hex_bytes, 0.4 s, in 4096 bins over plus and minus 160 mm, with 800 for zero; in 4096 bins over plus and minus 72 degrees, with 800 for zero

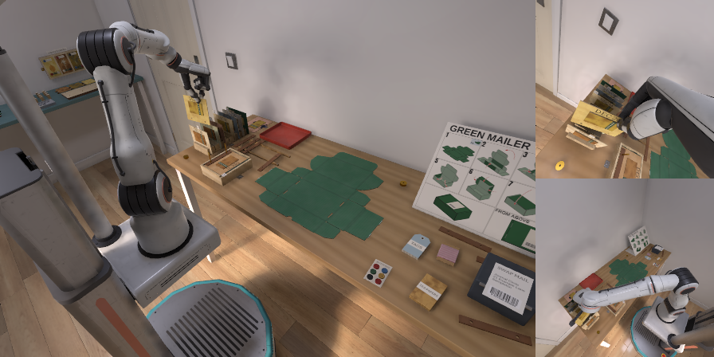R -351 474 1249, 0 100 1, 70 -1 72, 0, tips 22 59 175, 25 75 178, 9 64 90, -14 60 80, -31 60 72. Base. Camera 749, -6 60 80, 99 10 0

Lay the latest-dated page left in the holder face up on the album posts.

7DD7F67F080F80580EFFF800800800800800800800800800800800800800800800800800800
